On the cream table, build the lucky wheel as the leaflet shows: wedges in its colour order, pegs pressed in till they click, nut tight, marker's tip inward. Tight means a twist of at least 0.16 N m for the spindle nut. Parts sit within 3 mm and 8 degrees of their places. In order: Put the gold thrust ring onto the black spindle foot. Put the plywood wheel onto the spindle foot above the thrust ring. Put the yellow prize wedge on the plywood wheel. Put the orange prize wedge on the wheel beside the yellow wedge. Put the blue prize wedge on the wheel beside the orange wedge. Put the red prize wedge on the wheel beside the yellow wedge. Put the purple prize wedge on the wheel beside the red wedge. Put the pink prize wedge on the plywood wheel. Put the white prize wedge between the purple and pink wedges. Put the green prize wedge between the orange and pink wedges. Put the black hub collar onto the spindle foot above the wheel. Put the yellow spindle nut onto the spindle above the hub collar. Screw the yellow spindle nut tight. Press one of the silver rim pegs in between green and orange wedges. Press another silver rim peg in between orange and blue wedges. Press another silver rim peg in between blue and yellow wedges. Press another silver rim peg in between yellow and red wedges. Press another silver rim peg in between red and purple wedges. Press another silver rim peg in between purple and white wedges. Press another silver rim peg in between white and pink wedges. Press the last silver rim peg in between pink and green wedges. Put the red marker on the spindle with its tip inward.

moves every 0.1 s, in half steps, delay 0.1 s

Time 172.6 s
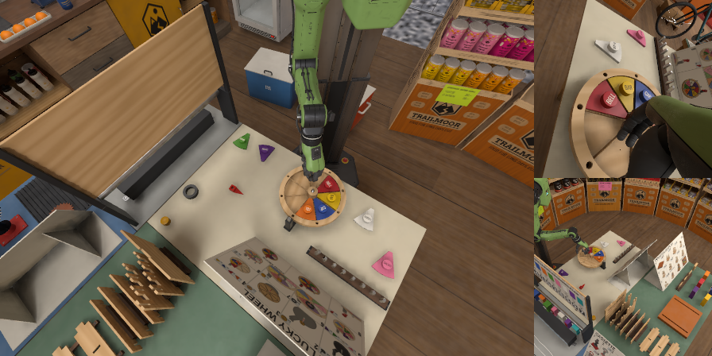C562 R521690357475594521532529410049t515515624i524579625m507579626r490540566e522647439

R461504529492534497500
R459506530490534497500
R457506532488534496500
R452508535489534494500
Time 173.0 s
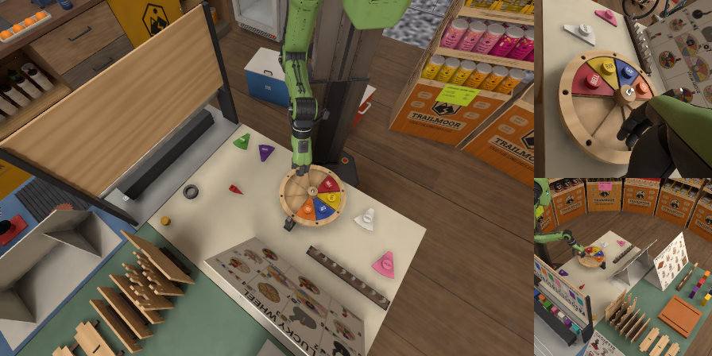C562 R512691365484597520505521402049t515515624i524579625m507579626r490540566e510644451

R447512543489532494500
R440514548487530494500
R431516555483524493500
R427518558483516493500
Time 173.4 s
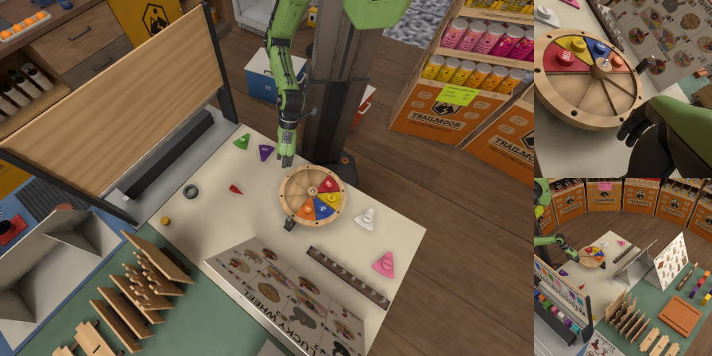C562 R502694373491599513485512402049t515515624i524579625m507578626r490540567e499638461

R427518558485506492500
R432516553487496492500
R443514542491488493500
R457512532493486495500
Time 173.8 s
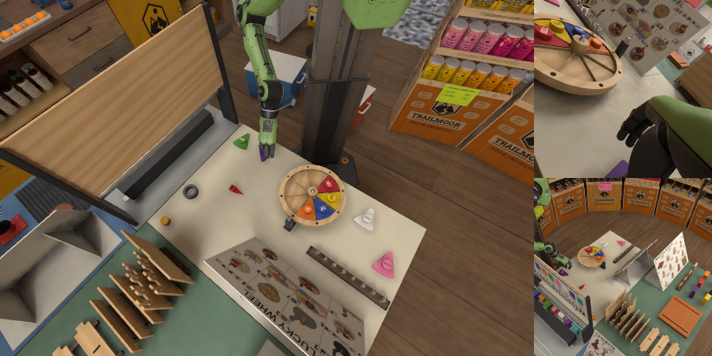C562 R487697385497600503484502401049t515515624i524579625m507578626r490540567e476619472

R473508520497488495500
R484504514498492498500
R493502507
hold
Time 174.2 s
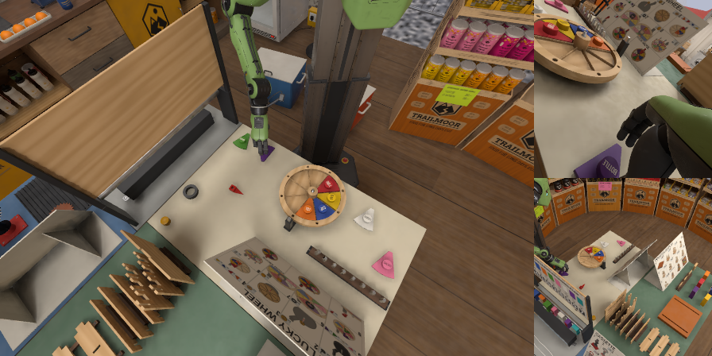C562 R482699390500600500492500400049t515515624i524579625m507578626r490540567e465609472

hold
R502500502
R502500502500498500500
R502500502
R500500502
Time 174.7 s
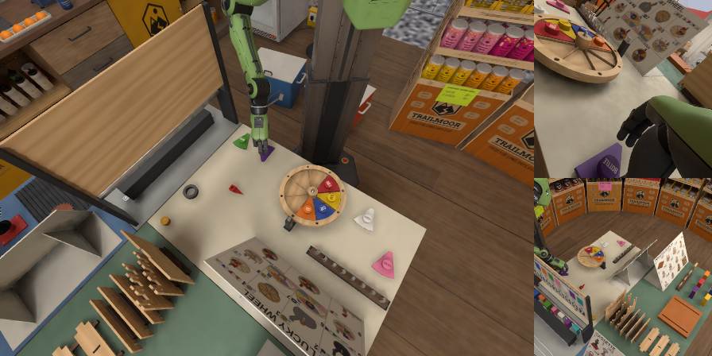C562 R482699390500600500492500400049t515515624i524579625m507578626r490540567e465609472

hold
hold
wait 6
R500502500496496499500t500505500i500495500m500494499
R500506500492492497500
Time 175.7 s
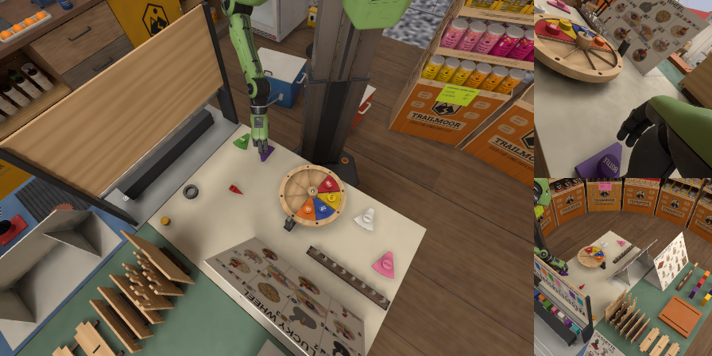C562 R482699390500600500493500400048t515515624i524579625m507578626r490540567e465609472

R500512502488488496500i500495500m500495500
R499516504487486494500t500504500i500495500m500496500
R499520504487492494500i500495500m500496500
R500524502490498497500t500503500i500495500m500495500
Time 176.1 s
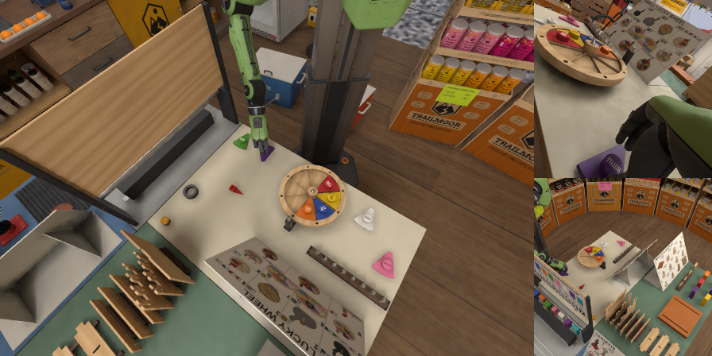C562 R482702390504600491502491400036t515521624i524572625m507571625r490540567e466609473

R500524500494504499500t500503500i500495500m500495500
R500520500498506500500t500503500i500495500m500495500
R500512500500504500500t500503500i500495500m500495500
Rt500503500i500495500m500495500
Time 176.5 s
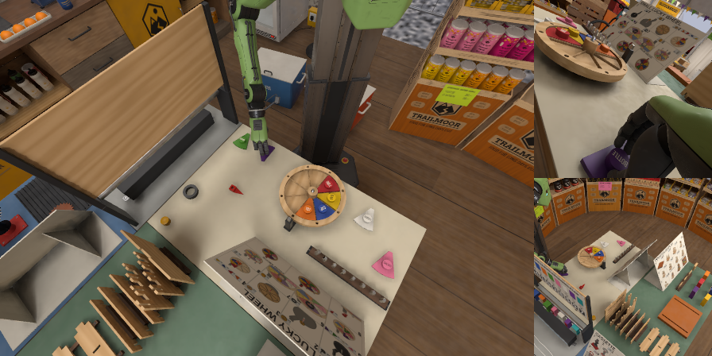C562 R482707390505599488499488401026t515524624i524566625m507565625r490540567e470613474

Rt500504500i500499500m500501500
Rt500501500i500499499m500498499
Rt500507499i499496499m500496498r500500498
R500500500t501511497i499493498m499492497r500500497
R500486500500496500500t501514497i499492498r500500497
R505468495500490500500t501514497m499492498r500500497
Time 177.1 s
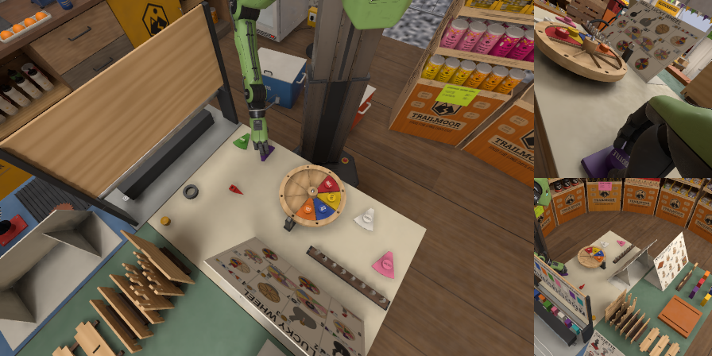C562 R482706390505599488499488401023t515525624i524563625m506563625r490540565e471613474

R523450479m500493498r500500497
R542436462502502498500r500500497
R554430451505514497500r500500497
R558430448503522496500
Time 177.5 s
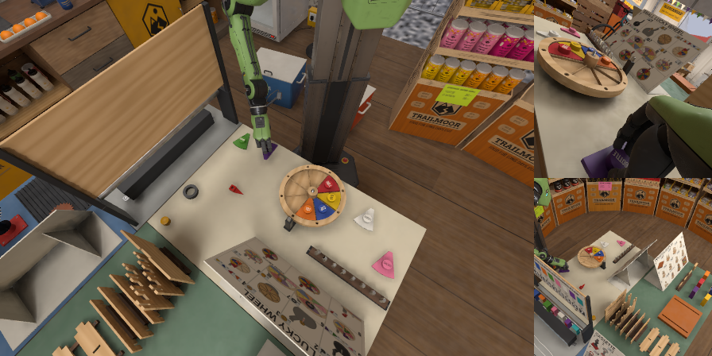C562 R486697386506599489502489401022t515525624i524563625m506563625r490540561e465609472

R558434448503526496500r500501497
R558436452503528496500
R558436450503526496500
R556438450503524494500r500501499
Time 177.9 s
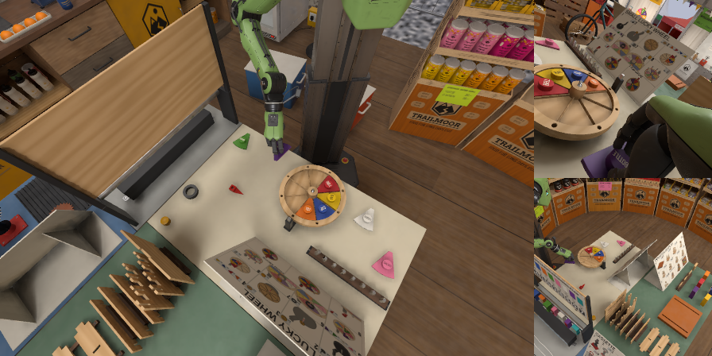C562 R499682375507599490483491402022t515525624i524563625m506563625r490541557e474618471

R551444455503518494500
R542452462503510494500
R530466472r500501499
R519478483500502498500
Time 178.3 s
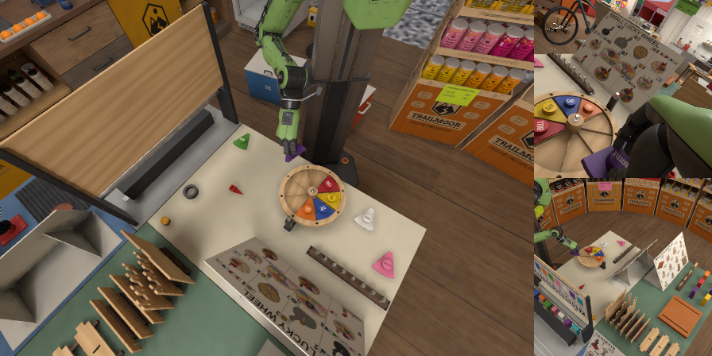C562 R510670365509599490469494405022t515525624i524563625m506563625r490542557e492634464

R509490493
R504496499
R502500500
R502500500500500500500
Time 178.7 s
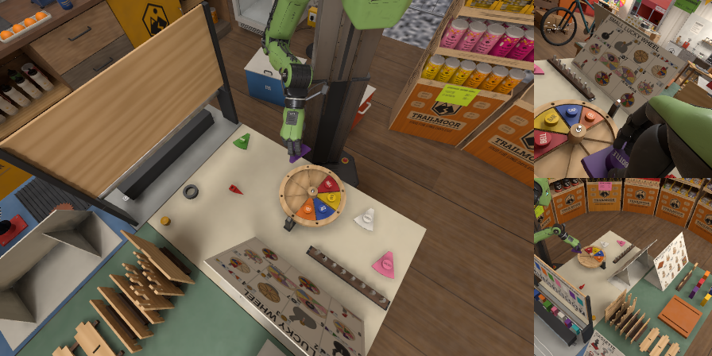C562 R512667362510599491469494405022t515525624i524563625m506563625r490543556e497637460

B500500501
R500500500 B500500511
B500500528
B500500545
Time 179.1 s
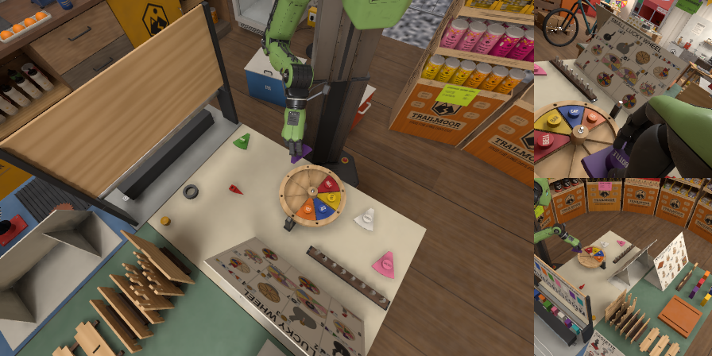C562 R514667361510599491471494405022t515525624i524563625m506563625r490543556e497637460

R503500496 B500500554
B500500555
B500500546
R499500502 B500500530
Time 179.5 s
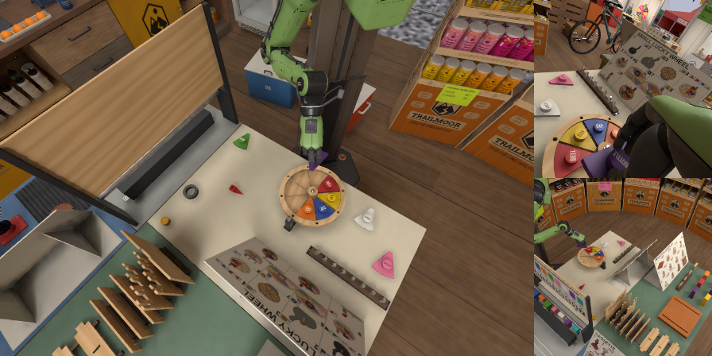C562 R530667353512599493487494401022t515525624i524563625m506563625r490543556e496638447

B500500512
R497500503
hold
hold
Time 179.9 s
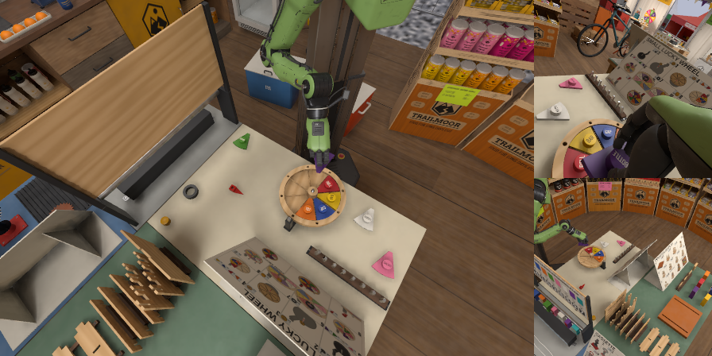C562 R531667353512599493490494401022t515525624i524563625m506563625r490543556e496637445

hold
hold
R500506500
R500520500e500518500
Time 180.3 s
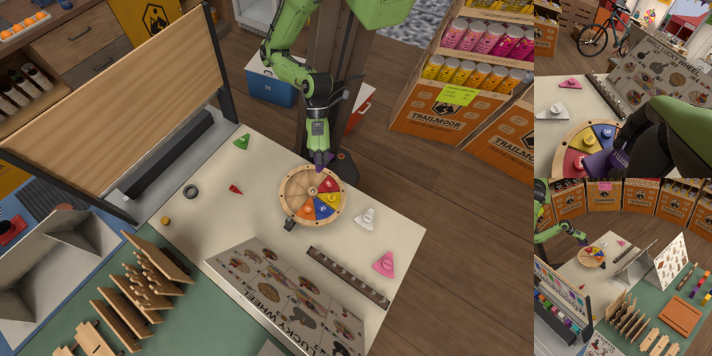C562 R531667353512599493489494401022t515525624i524563625m506563625r490543556e496637446

R500536500e500536500
R500546500e502544501
R500550500e501542503
R502548501t500514496e501542503
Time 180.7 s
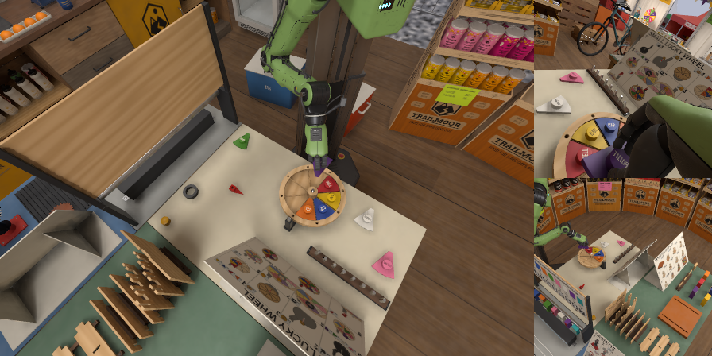C562 R531675353512599493489494401022t515525624i524563625m506563625r490543556e496643446

R502542501e502542501
R502540501e500542500
R500534500e499542497
R500522500e498538495
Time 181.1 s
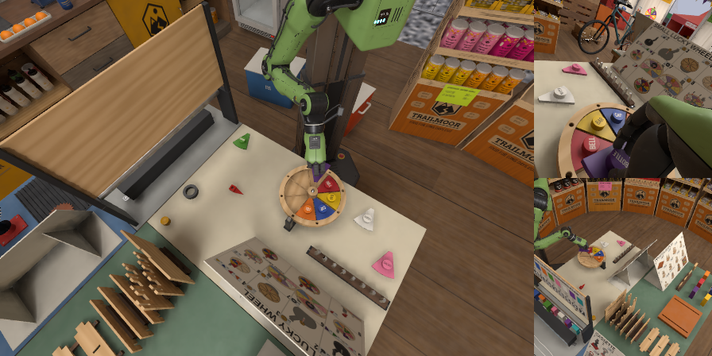C562 R531685353512599493489494401022t515525624i524563625m506563625r490543556e496653446

hold
hold
hold
R500502500
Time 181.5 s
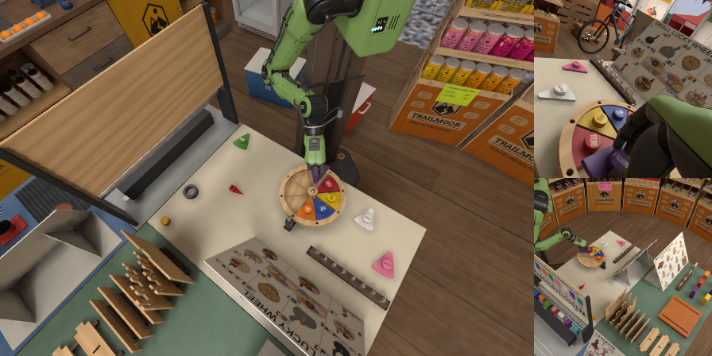C562 R531687353512599493489494401022t515525624i524563625m506563625r490543556e495658445

R500502500
R500506500
R500516496503500503500
R496524492
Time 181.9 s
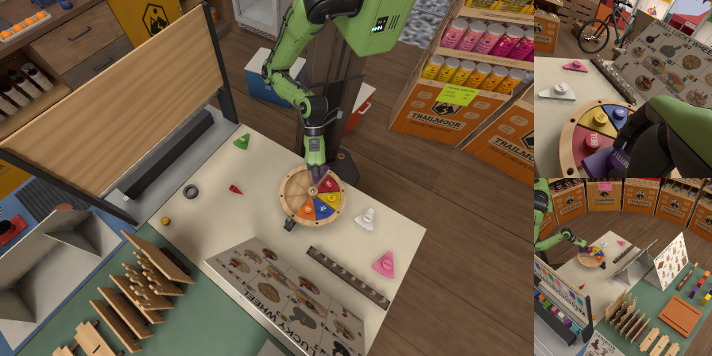C562 R531688353512599493489495401022t515525624i524563625m506563625r490543556e496657446

R497526490
R496524492500500500500
R498524495
R500522500
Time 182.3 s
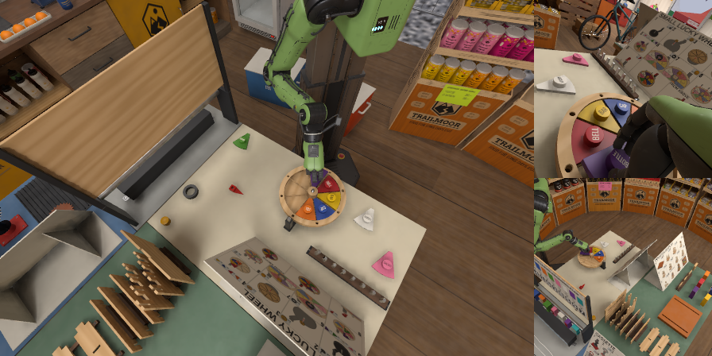C562 R530693351511599495490496401022t515525624i524563625m506563625r490543556e497658445

R501516503
R501512503500500500500
R499512502
R500512500500500500500
